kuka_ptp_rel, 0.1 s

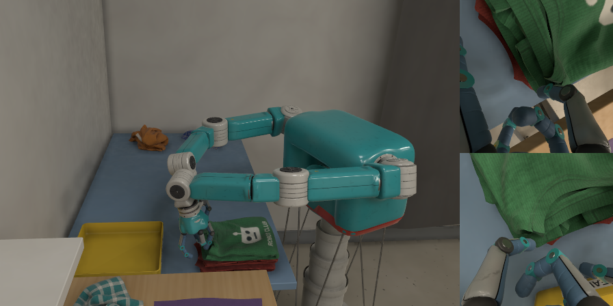R joints 89 23 -72 59 102 -94 50, 510 -50 77, -26 8 -96, 97 7 -25, 37, tips 0 -11 121, -17 0 79, 0 40 123, -98 0 106. L joints 96 13 -86 32 -73 99 -139, 554 84 78, -26 9 -96, -96 -8 25, 36, tips 0 10 121, 99 0 106, 0 -39 123, 17 0 79. Torso joints 352. Base. Camera 916 996 786, -40 -83 -38, -91 42 4

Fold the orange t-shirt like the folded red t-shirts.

R: PTP_REL {A1 0.39, A2 0.40, A3 -0.28, A4 0.56, A5 -1.26, A6 0.71, A7 0.21}
R: GRIP(38.1)
R: SET_thumb({thumb_x 0.0, thumb_y -1.1, thumb_z 0.6})
L: PTP_REL {A1 0.26, A2 0.70, A3 0.06, A4 1.19, A5 -0.58, A6 -1.94, A7 0.60}
L: GRIP(36.3)
